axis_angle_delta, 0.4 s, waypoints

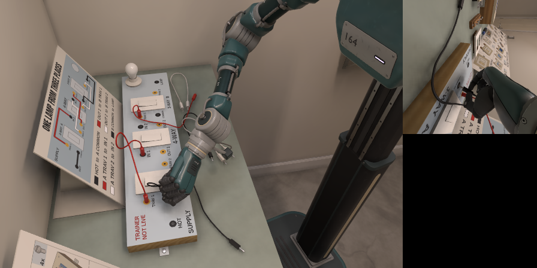R 512 -85 63, 75 -24 -61, 29 96 -2, 1, tips 18 35 107, 19 55 108, 7 45 63, -10 43 56, -22 42 51. Base. Camera 609 394 787, -28 -63 -72, -92 39 1

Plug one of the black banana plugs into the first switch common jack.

position: -1.2 0.6 0.2; rotation: -0.30 -0.95 0.00 13.9; gripper: 0.0; thumb: 0.1 0.8 -0.4; index: 0.2 -1.0 -0.6; middle: 0.0 0.0 0.0; ring: -0.1 0.0 0.0; little: 0.0 0.0 0.0
base: 0.0 0.0 0.0
